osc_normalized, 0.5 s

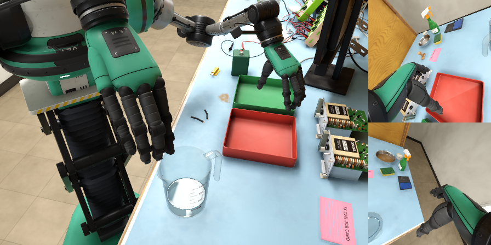R 551 9 1288, 0 0 -100, 100 0 0, 96, tips 15 -12 123, 21 106 124, 4 106 125, -13 107 122, -28 104 102. L 392 451 1086, 0 0 -100, -100 0 0, 96, tips 15 12 123, 21 -106 124, 4 -106 125, -13 -107 122, -28 -104 102. Camera 866 -110 1557, -67 39 -63, 51 86 -1

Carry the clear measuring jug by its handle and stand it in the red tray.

[0.003, 0.000, 0.037, 0.000, 0.000, 0.000, -1.00, 0.000, 0.000, 0.000, 0.000, 0.000, 0.000, 0.000, 0.000, 0.000, 0.000, 0.000, 0.000, 0.000, 0.000, 0.000, -0.001, 0.001, 0.003, 0.000, 0.000, 0.000, -1.00, 0.000, 0.000, 0.000, 0.000, 0.000, 0.000, 0.000, 0.000, 0.000, 0.000, 0.000, 0.000, 0.000, 0.000, 0.000]
